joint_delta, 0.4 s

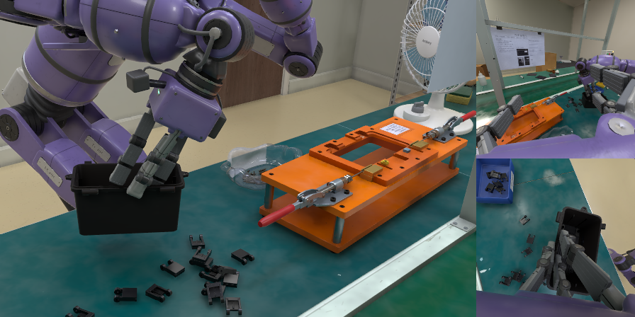R joints -44 120 78 76 92 -110 -32, 512 -559 144, -36 -29 -88, -63 78 0, 6. L joints 90 42 -5 143 -126 76 49, 515 -62 391, 56 -82 -7, -79 -56 26, 128. Torso joints 243. Camera 952 -1192 544, -37 83 -42, 90 44 7

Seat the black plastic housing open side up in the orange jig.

R498539489419627456747495
